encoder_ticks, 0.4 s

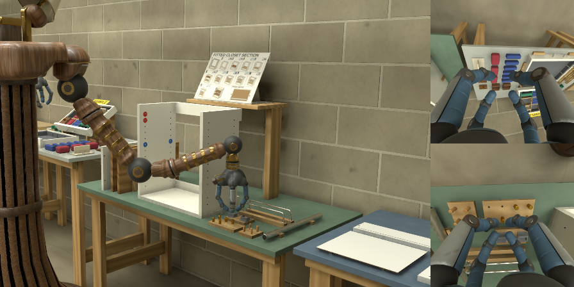R joints 57 34 -4 78 6 -111 -88, 491 -793 93, 6 3 -100, 80 59 6, 28, tips 0 -23 178, 24 0 179, 0 24 179, -24 -1 179. L joints 97 73 -61 127 75 -105 -28, 499 599 463, 38 15 -91, -65 74 -15, 49, tips 0 35 179, 35 0 179, 0 -34 179, -35 0 179. Torso joints 347. Base. Camera -1245 -1973 726, 79 58 -16, 60 -80 2
2702,2437,2004,2938,2119,780,1044,28,0,-23,178,24,0,179,0,24,179,-24,-1,179,3156,2884,1353,3498,2904,853,1733,49,0,35,179,35,0,179,0,-34,179,-35,0,179,347,0,0,2048

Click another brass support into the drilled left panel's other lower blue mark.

2690,2449,1981,2901,2091,797,1044,28,0,-24,179,24,0,178,0,24,179,-25,-1,179,3157,2884,1353,3498,2905,852,1733,49,0,35,179,35,0,179,0,-34,179,-35,0,179,347,0,0,2048
